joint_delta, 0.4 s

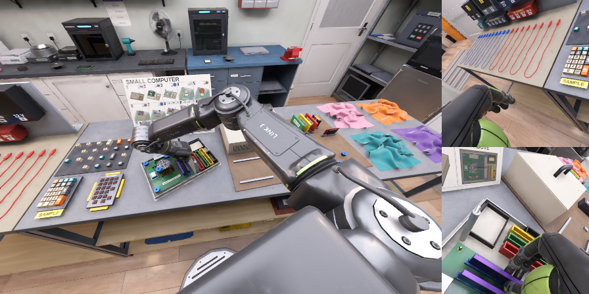R joints 91 3 -114 71 -98 97 -26, 518 -71 50, 2 5 -100, 8 -100 -5, 5, tips 15 37 125, 24 57 126, 6 58 125, -10 43 56, -22 42 51. L joints -11 66 40 129 55 -104 48, 349 470 220, 0 0 -100, -82 -57 1, 96, tips 15 12 123, 21 -106 124, 4 -106 125, -13 -107 122, -28 -104 102. Torso joints 463. Base. Head -28 48. Camera 92 -34 570, 59 -32 -74, -47 -88 0

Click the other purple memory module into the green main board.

R500499500499500500500511t500492500i500504500m500503500r500499500l501499501 L500499501499500501499500 B500500500
